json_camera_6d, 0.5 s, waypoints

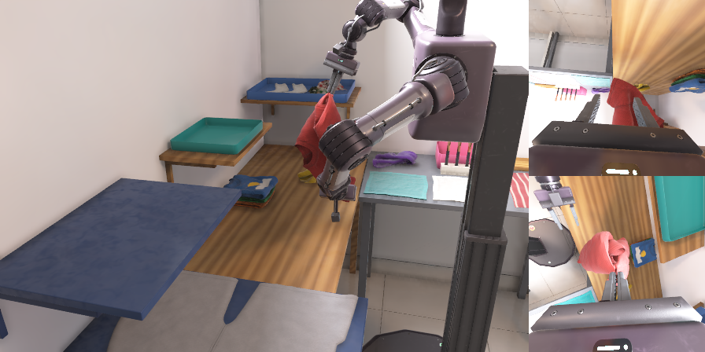R 235 -302 1573, -31 86 41, -85 -44 30, 2. L 260 66 1522, 27 17 95, -95 -8 29, 60. Base. Camera 1624, -3 -92 -39
{"right": {"position": [0.235, -0.302, 1.573], "rotation": [-0.434, 0.253, -0.865, -0.847, -0.443, 0.296], "gripper": 0.002}, "left": {"position": [0.260, 0.066, 1.522], "rotation": [-0.129, 0.982, -0.138, -0.955, -0.085, 0.285], "gripper": 0.060}, "base": [0.000, 0.000, 0.000]}

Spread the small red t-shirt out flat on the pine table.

{"right": {"position": [0.236, -0.303, 1.573], "rotation": [-0.565, 0.190, -0.803, -0.767, -0.481, 0.426], "gripper": 0.000}, "left": {"position": [0.251, 0.071, 1.523], "rotation": [-0.129, 0.982, -0.139, -0.955, -0.085, 0.286], "gripper": 0.060}, "base": [0.000, 0.000, 0.000]}
